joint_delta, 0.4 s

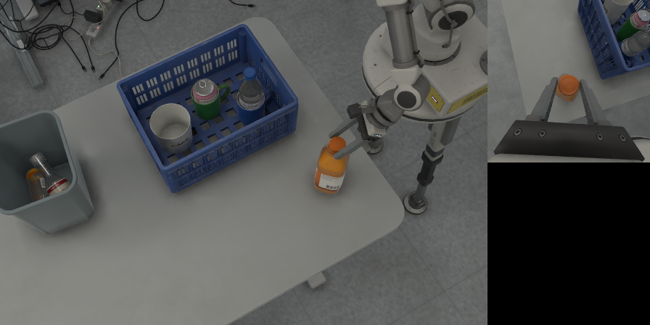R joints -156 -32 -112 142 88 -56 135, 378 123 232, 51 -20 -84, -36 -93 0, 44. Torso joints 329. Camera 820 557 1439, -17 -38 -91, -88 48 -4

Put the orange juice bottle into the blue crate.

R515516517499520507483485
